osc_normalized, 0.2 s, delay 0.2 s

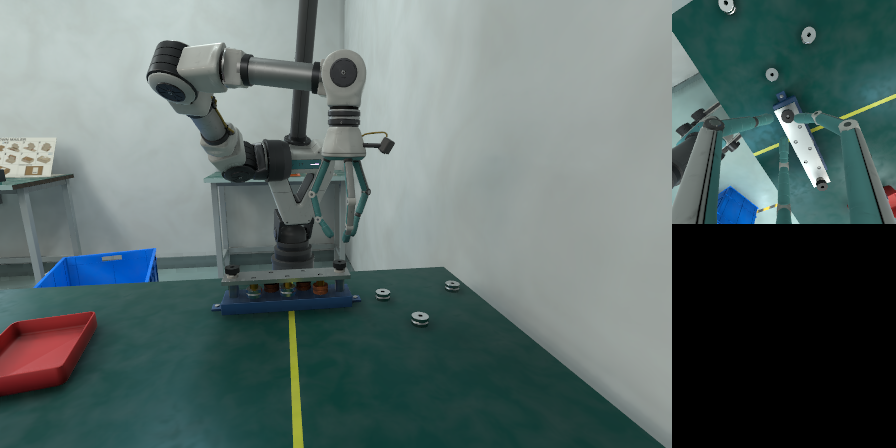R 658 -73 142, 0 -1 -100, 35 -94 1, 37, tips 0 -25 199, 21 12 200, -21 12 200. Base. Camera 1297 -347 329, -90 37 -24, 38 93 0

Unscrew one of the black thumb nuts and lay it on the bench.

[-0.001, -0.037, -0.003, 0.008, 0.000, 0.000, 0.58, 0.000, 0.000, 0.000, 0.000, 0.000, 0.000, 0.000, 0.000, 0.000, -0.003, -0.029, 0.001]
